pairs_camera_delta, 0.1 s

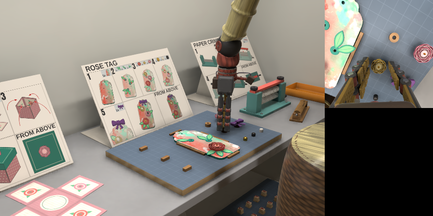R 220 52 1385, 0 94 34, 26 -33 91, 46. Camera 582, -1 -94 -34

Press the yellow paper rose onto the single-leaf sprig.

rotation rx=+0.1 ry=+0.0 rz=+0.0 grip=-23
